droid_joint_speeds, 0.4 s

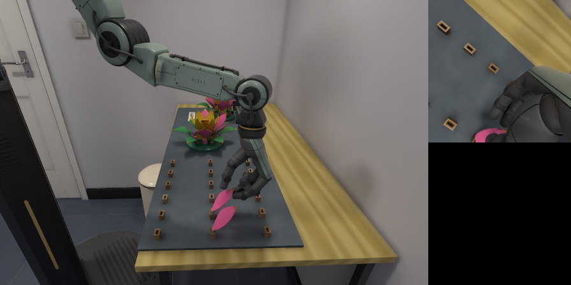R joints 60 26 56 -5 -79 -23, 313 -450 98, -53 30 -79, 61 -52 -60, 21, tips 20 36 149, 31 77 150, 8 76 150, -13 48 80. Torso joints 840. Base. Camera -52 -815 509, 56 68 -47, 77 -64 0

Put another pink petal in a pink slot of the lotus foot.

[0.07, -0.02, -0.10, 0.03, 0.15, -0.22, 0.82, 0.000, 0.000, 0.000, 0.000, 0.000, 0.000, 0.000, 0.000, 0.000, 0.000, 0.000, 0.000, 0.000, 0.000, 0.000, 0.000]
